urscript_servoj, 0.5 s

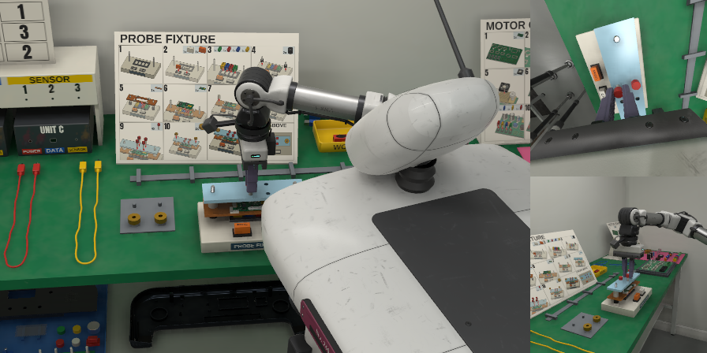R joints 54 108 -79 108 -69 94 -18, 690 30 123, 0 0 -100, 97 -26 0, 15. Torso joints 506. Camera -642 568 1205, 74 -32 -60, -37 -93 3
servoj([0.9387, 1.8884, -1.3721, 1.8904, -1.2051, 1.6480, -0.3115])
rq_move(221)
set_torso([0.506])

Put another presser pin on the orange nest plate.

servoj([0.9401, 1.8741, -1.3905, 1.9055, -1.2241, 1.6307, -0.3061])
rq_move(230)
